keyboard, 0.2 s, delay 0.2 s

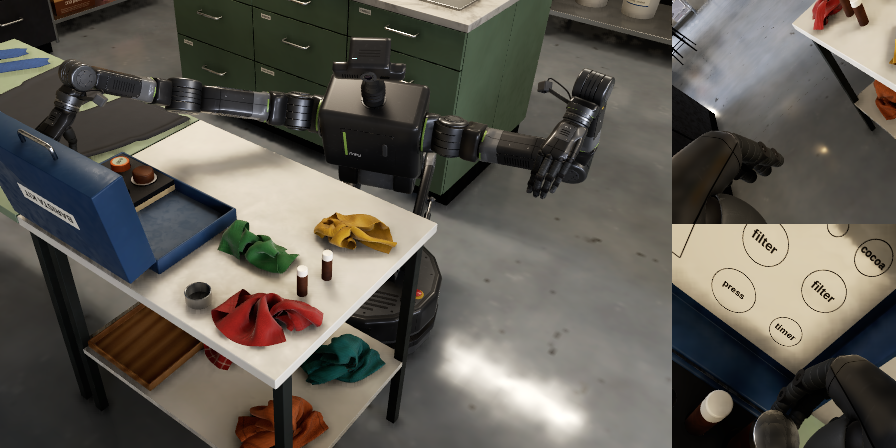R -650 928 1414, 1 100 0, -59 0 -81, 34, tips 13 22 124, 24 72 125, 6 69 125, -10 43 55, -22 42 51. L 502 840 1272, 1 100 0, 66 0 75, 96, tips 15 12 123, 21 -106 124, 4 -106 125, -13 -107 122, -28 -104 102. Base. Camera 1044, 2 61 79, 100 -3 0

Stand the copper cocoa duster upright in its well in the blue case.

R> f2 x14 thumb 1 0 0
